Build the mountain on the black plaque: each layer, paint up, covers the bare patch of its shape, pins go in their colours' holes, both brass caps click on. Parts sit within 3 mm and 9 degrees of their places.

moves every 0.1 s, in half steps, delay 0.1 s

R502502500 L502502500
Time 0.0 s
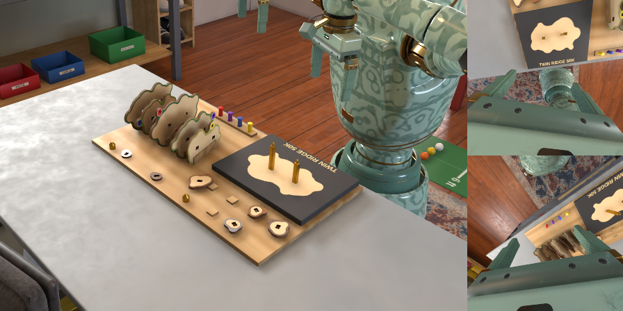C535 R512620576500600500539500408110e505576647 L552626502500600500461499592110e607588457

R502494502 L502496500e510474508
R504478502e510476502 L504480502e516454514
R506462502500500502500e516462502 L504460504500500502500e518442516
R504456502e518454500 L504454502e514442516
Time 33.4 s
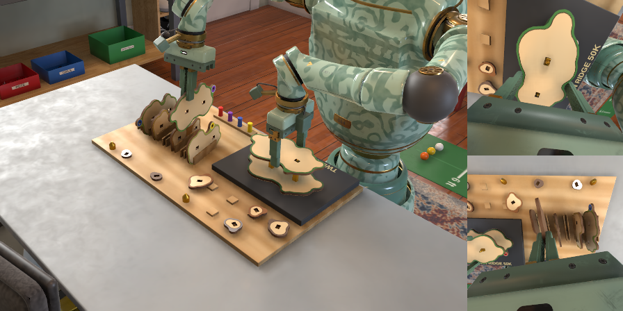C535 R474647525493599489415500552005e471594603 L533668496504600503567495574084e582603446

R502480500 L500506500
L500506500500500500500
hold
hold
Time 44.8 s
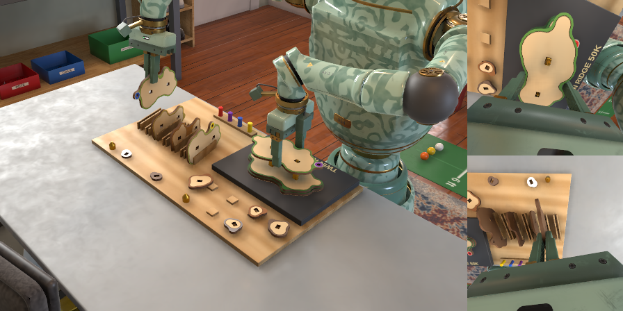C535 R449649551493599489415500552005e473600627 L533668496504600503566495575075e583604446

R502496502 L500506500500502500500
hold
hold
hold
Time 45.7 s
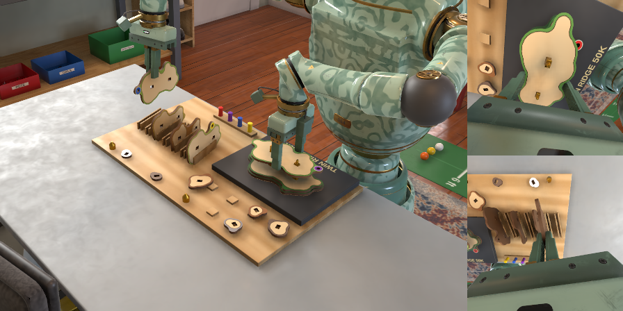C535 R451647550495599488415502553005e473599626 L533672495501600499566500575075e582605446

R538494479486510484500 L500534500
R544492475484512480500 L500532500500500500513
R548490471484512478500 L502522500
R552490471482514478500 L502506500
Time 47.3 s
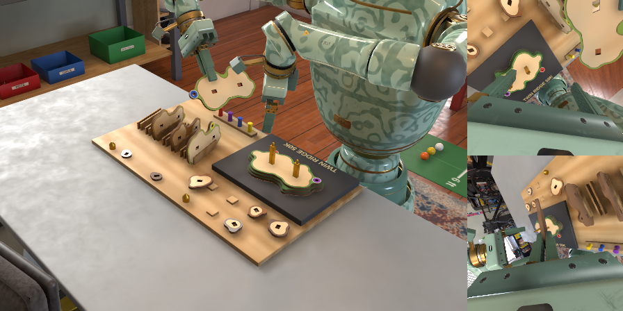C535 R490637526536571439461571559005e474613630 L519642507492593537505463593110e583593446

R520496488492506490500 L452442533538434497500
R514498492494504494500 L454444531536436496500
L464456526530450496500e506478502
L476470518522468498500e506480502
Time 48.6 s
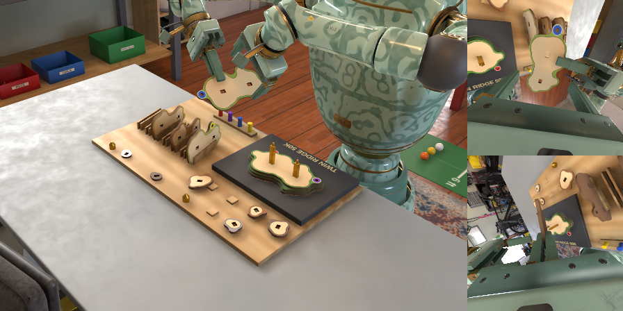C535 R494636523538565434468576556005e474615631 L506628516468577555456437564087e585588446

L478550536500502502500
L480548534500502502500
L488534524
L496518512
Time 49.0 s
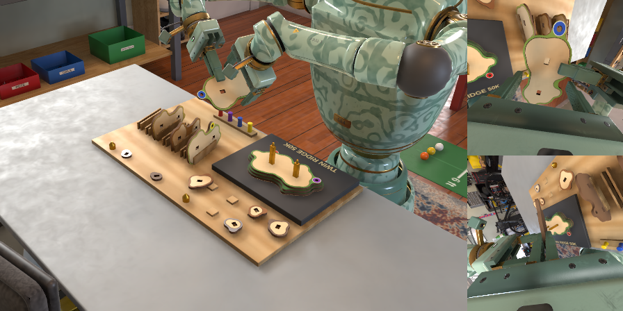C535 R494636523538565434468576556005e474615631 L502638523468577555458436565087e578594450

hold
L500502502
hold
L500502502498500500460
L502502500498500500460
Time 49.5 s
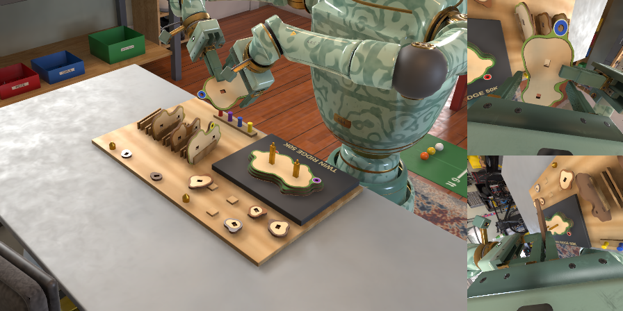C535 R494636523538565434468576556005e474615631 L501639523468577555458436564087e577594450

L502500500500500500460
L500500498500500502490
L500500500500500502490
L500500500500500500490
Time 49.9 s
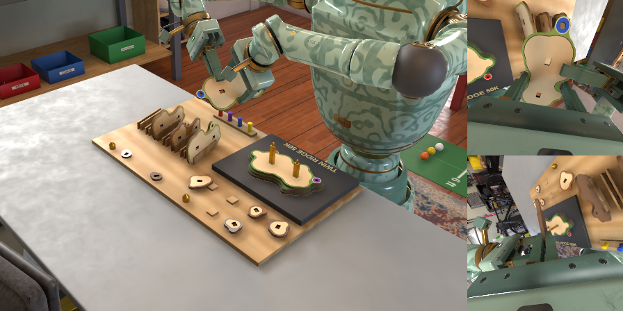C535 R494636523537565433468576556005e474615631 L502639523468577555458437565065e577594450

hold
hold
L500500498500500502500
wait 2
R504502502500498500517
hold
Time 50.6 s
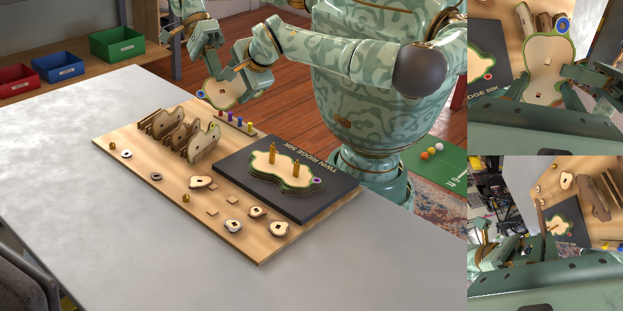C535 R494636523537565433468576556005e474615631 L502639523468577555458437565065e577594450

L500500500
hold
R496494508 L502506498
R488480522 L506510494
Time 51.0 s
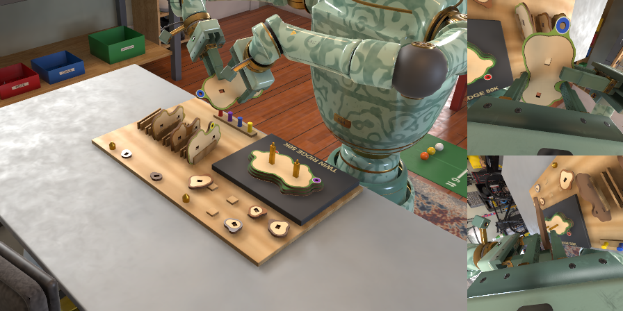C535 R494636524538565434468576556022e474615631 L501638523468577555458436565065e577594450

R480472534502500504500 L514516484496506500500
R471472540508496510500 L526522474490520500500
R470496526516488520500 L538528467480536500500
R476534498528480532500 L549530461470552502500
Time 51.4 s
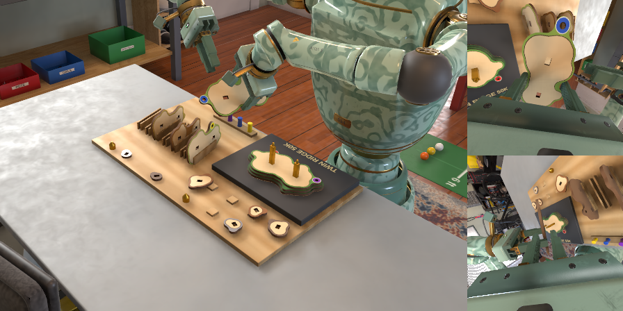C535 R488631531535571438460571559022e475611634 L506643518475581553468441574065e580596448

R482566476535474542500 L555530457464562502500
R484578466537472549500 L557530455462566501500
R482580464537470549500 L557530455462568499500
R482578464539470551500 L555528455462568499500
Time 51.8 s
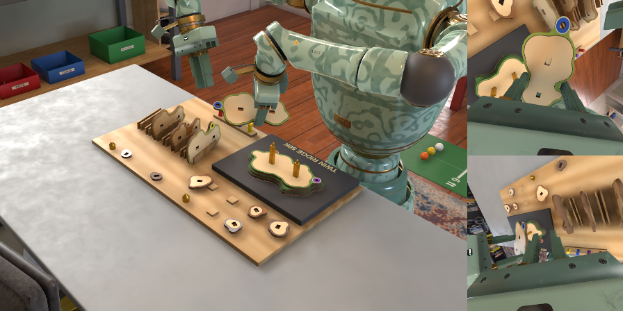C535 R485643526521590462434542562022e471608621 L516648510493591540503460592065e580596448

R482578466537474547500 L555526453462568501500
R484576470529478540500 L555526453462568501500
R490568480520484528500 L549530455464564502500
R496554490510492516500 L541534463468554502500
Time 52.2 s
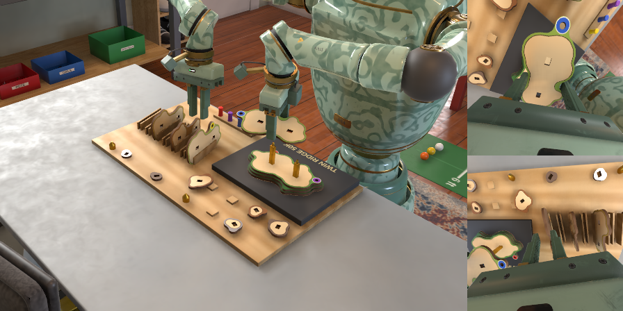C535 R481659519497599486416505554022e470603599 L527653500506599514548485587065e580594448

R500534498504496506500 L528536472478538500500
R500516500 L516534486488520500500
L506526496496508500500
hold
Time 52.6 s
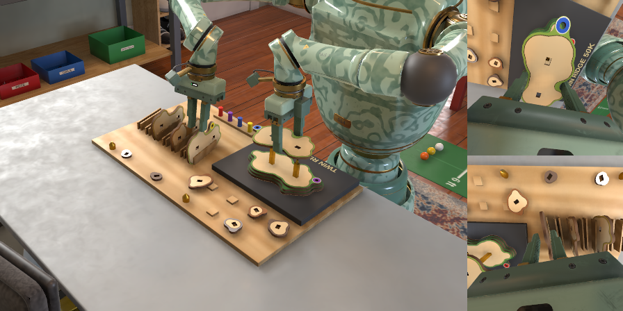C535 R480665518493599489414500552022e471605595 L532661495507600499567496574065e581596448

hold
hold
hold
R502508500 L500512502
R502516502 L500520502
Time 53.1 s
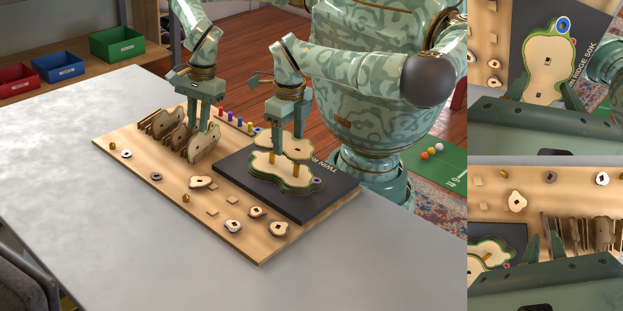C535 R480665518493599489414500552022e471605595 L532661495507600499567496574065e581597448

R502530502 L502520502
R502536502 L502514502
R502532502 L502508500
R502522502 L502504500
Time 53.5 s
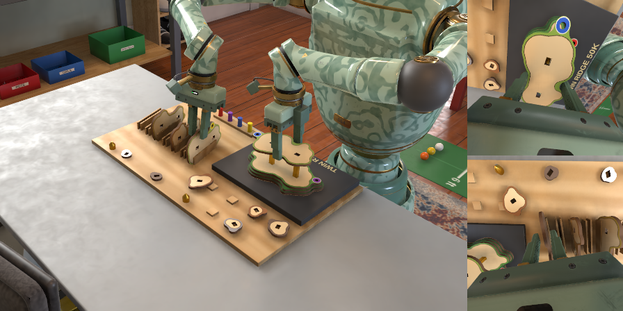C535 R481671519494599489414500552022e471609595 L532665496507600499567496574065e580599448

R502512500 L504502500
R502506500500502500478 L504502500
R500502500 L504502500
L504504500
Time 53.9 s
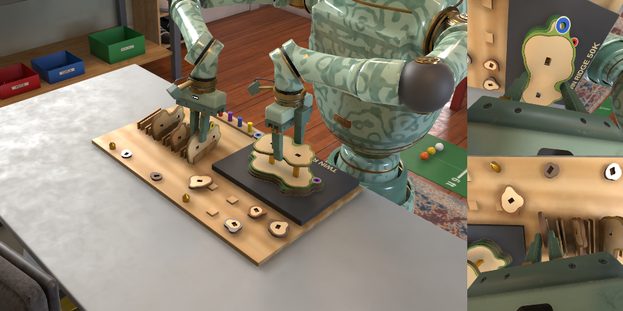C535 R481673519494599489415500552005e471609594 L533665495507600499567496574065e580599447

L502504500
L500506500
L498506502
hold
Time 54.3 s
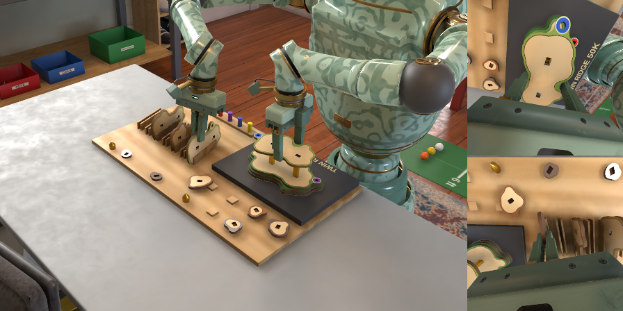C535 R481673519494599489415500552005e471609594 L533665495507600499567496574065e581599447

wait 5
L502500502
hold
hold
R502490500 L500508500504500504500
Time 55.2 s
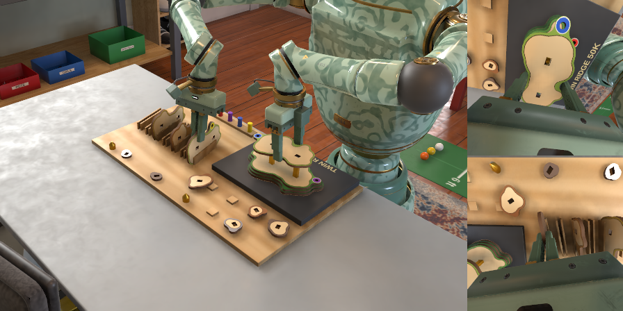C535 R481673518494599489415500552005e471609594 L533665496507600499567496574065e580599448

R502476500 L500514500506502506500
R502456500 L500514500506502506500
R500440500 L502510500
R500430502 L502508502
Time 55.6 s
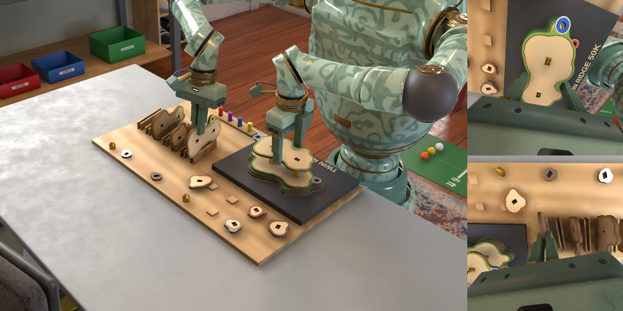C535 R481664518493599489415500553005e471605595 L533668495504600502568496573065e583603446

R500432502 L502506502500498500500
R502448500 L502506502
R502468500 L502504502500496500500
R500486500 L502506502500498498500
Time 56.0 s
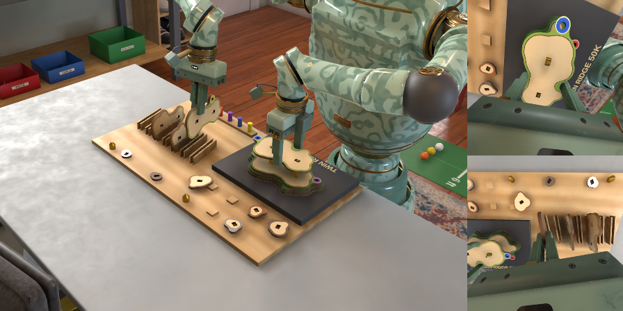C535 R481653518493599489415500552005e471598595 L533668496503600502566496575065e583603446

R500496502 L502506500500502498500
L502506500500502500500
hold
L500502502
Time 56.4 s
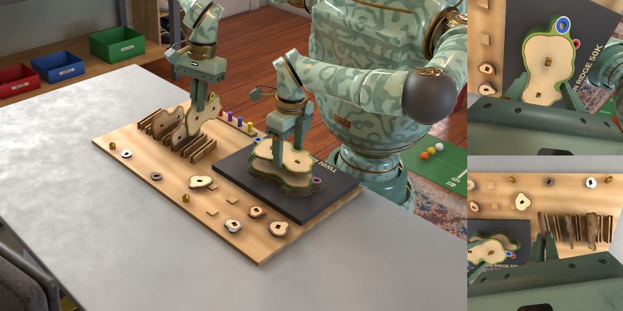C535 R480652519493599489415500552005e471598595 L533669495504600502567496574065e582603446

hold
L500504502
R502500500498500500500 L502510500496500504500
R504498500496502496500 L502518500492500508500
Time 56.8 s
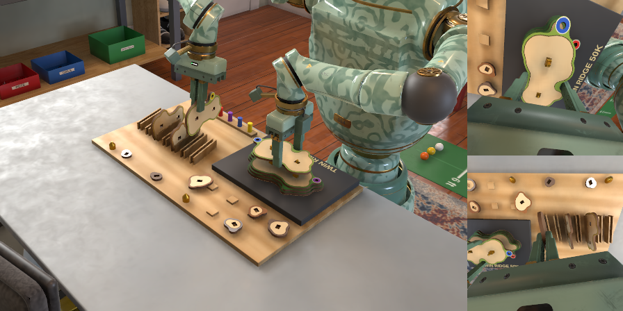C535 R480652519493599489415500552005e471598595 L533669495504600502567496574065e582604446

R508496502494504492500 L500522502
R510494504492508488500 L500526502
R512490504488510484500 L502528500
R514488504484510482500 L502526500500500500513
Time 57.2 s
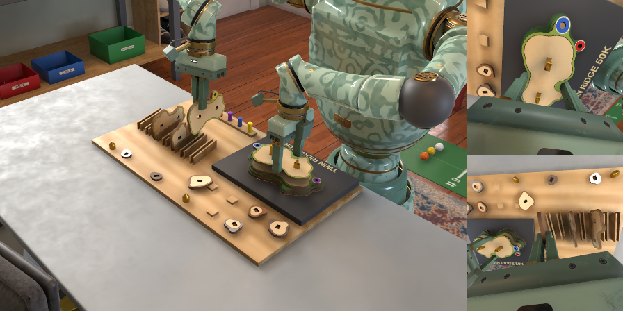C535 R482650519501599483418510556005e471600599 L533675495501600498567501574065e582607446

R516488506482512478500 L502516502
R518486506482514478500 L502504502
R516484506482514478500 L500484500
R518484504482514478500 L500464500
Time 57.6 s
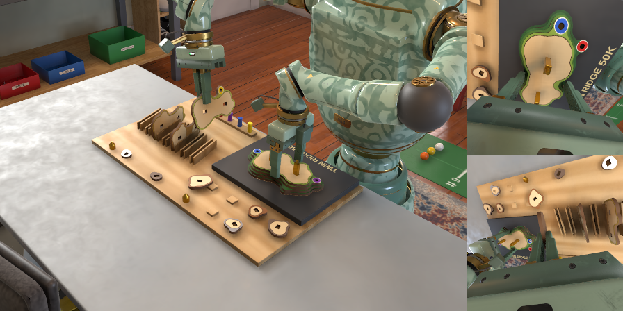C535 R485648520512595472425527561005e470604605 L533676495501600498567501574078e582608446

R518486504482514476500 L498438502502498500500
R516486504482512476500 L496420504504492500500
R514484506482512478500 L486418514514476498500
R516482506482514478500 L474428524524460496532
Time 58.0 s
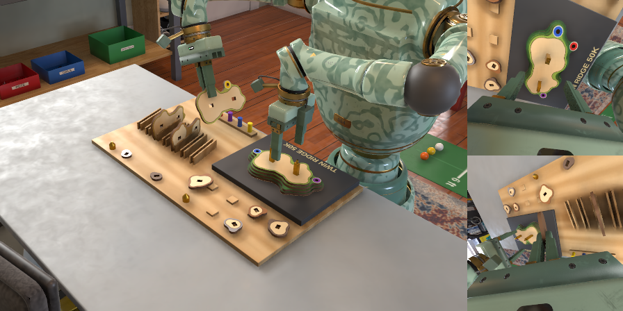C535 R489643521525586457440549563005e471611615 L531660497500600503561497579078e583597446

R516482504482514478500 L464438532532446496500
R516484504482512476500 L458444535536440496500
R514484504482512478500 L453444537540436497500
R514484504482512480500 L453442537540434495500
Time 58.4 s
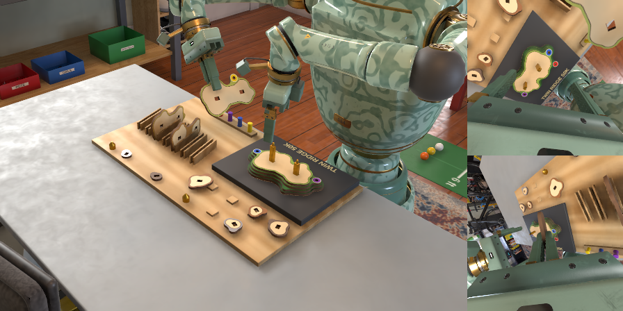C535 R492640521533577445453564561005e472615621 L524648503497597524529477593110e583593447

R512486504486510482500 L454442535540434495500
R510490504488508486500 L452442535540436497500
R506494502492506490500 L452442533538438499500
R504496502494504494500 L454444529536440496500
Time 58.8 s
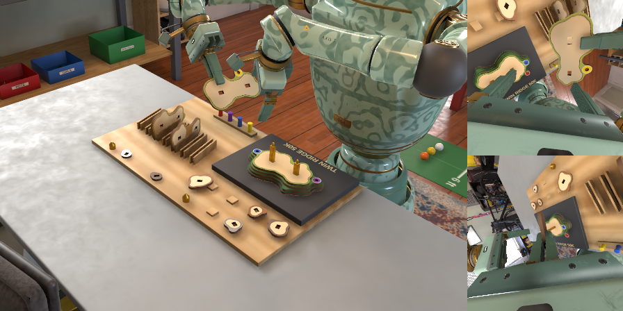C535 R494637522537567435466575557005e474618627 L514636511483587547484450585110e584591446

L464456524530452498500
L476472516520468500500
L490488508510484500500
R502502500
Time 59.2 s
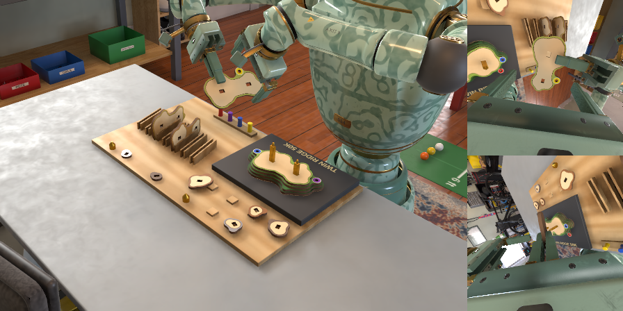C535 R494637522538565434468576556005e474619629 L507627515468577555460437566110e585589446

L500502502
hold
L500504502500500500469
L496516510
L490532522
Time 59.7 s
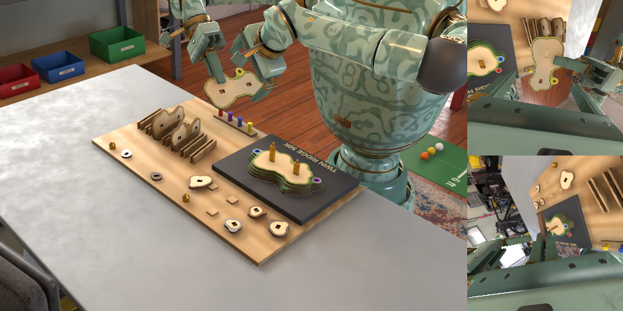C535 R494637522538565434468576556005e474619629 L506627515468577555459436565102e585589446

L484546532
L479552538
L484542530
L492526518
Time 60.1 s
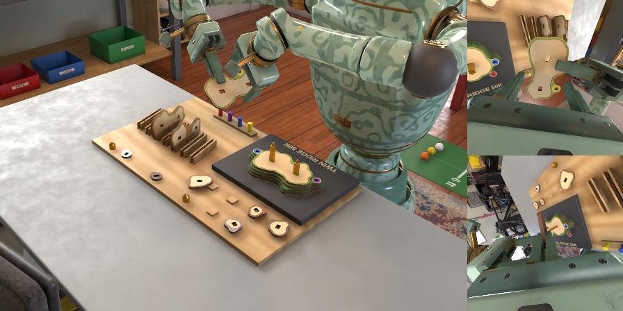C535 R494637522538565434468576556005e474619629 L502637522468577555459437565079e578594450

L498512506
hold
hold
L502502502500500500460
